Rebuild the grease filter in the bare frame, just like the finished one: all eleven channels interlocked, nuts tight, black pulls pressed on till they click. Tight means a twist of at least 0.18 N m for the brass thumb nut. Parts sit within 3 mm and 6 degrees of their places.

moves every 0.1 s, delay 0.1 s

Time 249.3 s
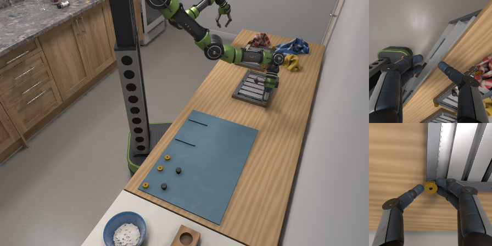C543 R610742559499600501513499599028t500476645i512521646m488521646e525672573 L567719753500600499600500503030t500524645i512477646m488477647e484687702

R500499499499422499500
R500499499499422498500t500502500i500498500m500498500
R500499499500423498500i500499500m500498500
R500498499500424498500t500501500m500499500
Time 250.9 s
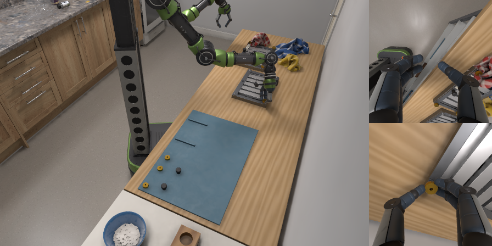C543 R610742559500600502497498600017t500482644i512516645m488517646e523673573 L567719753500600500600500503030t500524645i512477646m488477647e484687702

R498498499499564501500t500504499i500498499m500497499
R498497499499542502500t500499500i500501500m500501500
R498498498500507501500t500498500i500502500m500502500
R499498499500471501500t500497500i500503500m500503500
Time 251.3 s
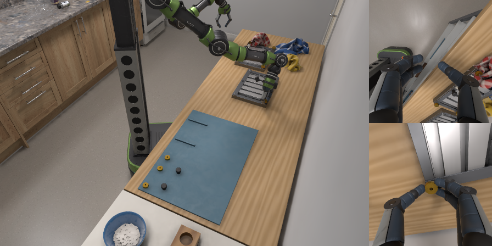C543 R610742559501600500563500578018t500481644i512517645m488517646e538659572 L567719753500600499600500504030t500524645i512477646m488477647e484687702

R498499499501444500500m500503500
R498498499500430500500t500498500
R497498499500424500500i500501500
R498498498499423500500
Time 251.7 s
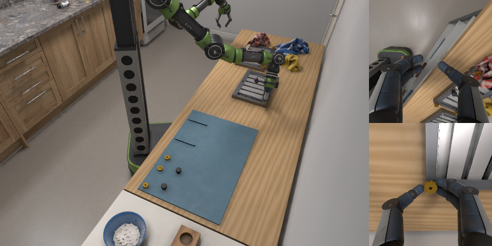C543 R610742559500600501517499599024t500478644i512519645m488520646e526671573 L567719753500600499600500503030t500524645i512477646m488477647e484687702

R499499499499422499500i500502501m500502501
R500499499499422499500t500498501m500501501
R500499499499422498500t500499501i500501501
R500499499500424498500t500504499i500497499m500497499
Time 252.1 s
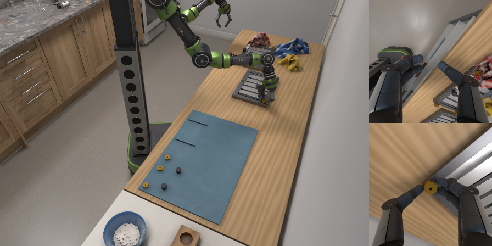C543 R610742559498600501447498585026t500478645i512521646m488521646e515679572 L567719753500600499600500503030t500524645i512477646m488477647e484687702

R500498499500437497500t500504500i500496500m500496500
R501498499500459497500t500501500i500500501m500499500
R500499499500492498500t500501500i500499500m500499500
R499500499500526499500t500505498i500497499m500497499
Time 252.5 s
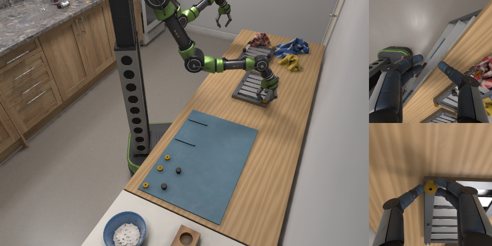C543 R610742559499600500404499530022t500479645i512519646m488519646e507683569 L567719753500600499600500503030t500524645i512477646m488477647e484687702

R498500499501552500500t500509497i500493498m500493498
R499499499500567500500
R499499499499574500500t500508498m500494498
R499499499498577500500t500508498i500497499m500493498
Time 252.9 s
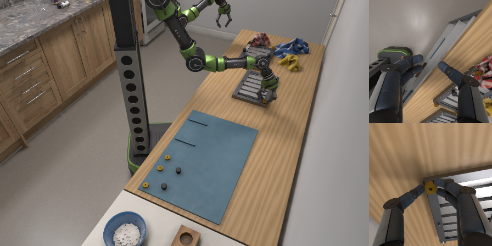C543 R610742559499600501422498563018t500481644i512515645m488517646e510682570 L568719753500600499600500504030t500524645i512477646m488477647e484687702

R498499499498578500500t500509498i500496499
R498498499498578500500
R498498499498578500500m500493498
R498499499499578501500t500507497
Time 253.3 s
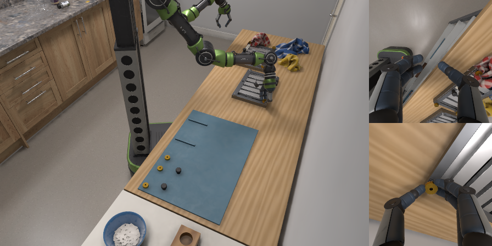C543 R610742559500600501493499600017t500482644i512515645m488517646e523673573 L567719753500600499600500503030t500524645i512477646m488477647e484687702

R498498499499568501500t500504499i500497499m500496499
R498498499499547501500t500501500i500499500m500501500
R498498498499515501500t500499500i500501500m500502500
R499499498500478501500t500498500i500503500m500503500
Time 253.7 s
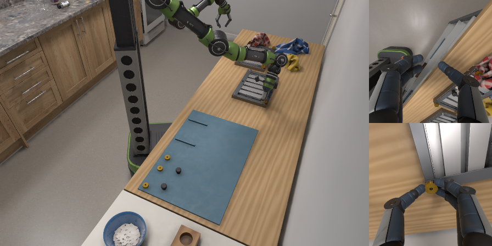C543 R610742559501600500562500579018t500482645i512515646m488517646e538659572 L567719753500600499600500504030t500524645i512477646m488477647e484687702

R499499498501449501500t500496500i500504500m500504500
R498499499501431500500t500497500
R497498499500424500500
R497498499499422500500t500499500i500502500
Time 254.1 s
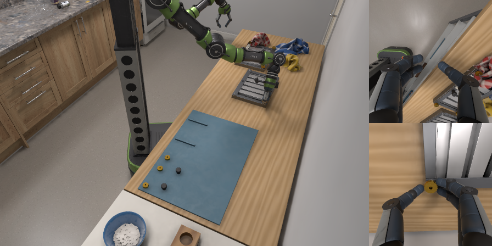C543 R610742559500600501531499595025t500478645i512519646m488521646e531666573 L568719753500600499600500503030t500524645i512477646m488477647e484687702

R498498499499422499500t500499500i500502500m500501500
R499499499499422499500i500503500m500501500
R500499499500422499500t500500501i500500501m500499500
R500499499500423498500t500504499i500497499m500497499
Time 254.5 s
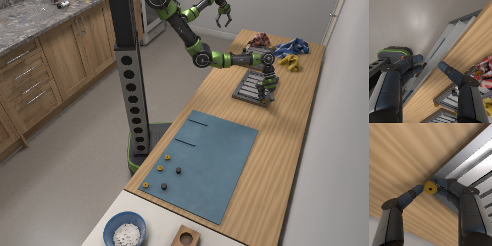C543 R610742559498600501450498587028t500477645i512522646m488522646e515678572 L567719753500600499600500503030t500524645i512477646m488477647e484687702

R501498499500433497500t500500501i500500501m500500501
R501498499500454497500t500504499i500497500m500497500
Rt500508498i500495499m500494499
R501499499t500501500i500499500m500499500
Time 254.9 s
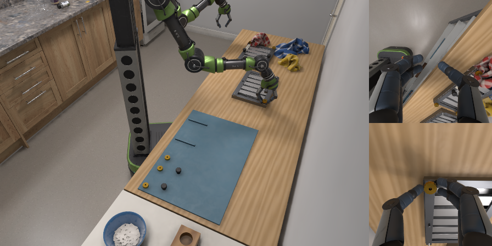C543 R610742559499600500405499531026t500478645i512521646m488521646e507683569 L567719753500600499600500503030t500524645i512477646m488477647e484687702

Rt500498501
Ri500503501m500503501
hold
Rt500501500i500499500m500499500
